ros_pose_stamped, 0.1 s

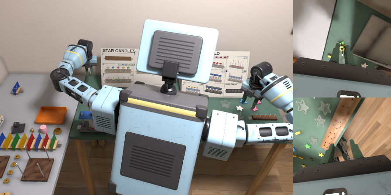R 349 -375 251, 0 0 -100, -51 -86 0, 44. L 489 583 120, 0 0 -100, 40 -92 0, 15. Base. Camera -695 -134 1164, 70 20 -68, 28 -96 1
right_pose: {position: {x: 0.3493, y: -0.3755, z: 0.2513}, orientation: {x: 0.964, y: -0.264, z: -0.002, w: 0.002}}
right_gripper: {position: 0.0437}
left_pose: {position: {x: 0.4889, y: 0.5832, z: 0.1197}, orientation: {x: -0.979, y: -0.204, z: -0.002, w: 0.001}}
left_gripper: {position: 0.0148}
base: {forward: 0.0000, left: 0.0000, turn_left: 0.000}

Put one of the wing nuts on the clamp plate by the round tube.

right_pose: {position: {x: 0.3496, y: -0.3755, z: 0.2512}, orientation: {x: 0.964, y: -0.264, z: -0.002, w: 0.002}}
left_pose: {position: {x: 0.4849, y: 0.5829, z: 0.1250}, orientation: {x: -0.979, y: -0.204, z: 0.000, w: 0.001}}
left_gripper: {position: 0.0005}
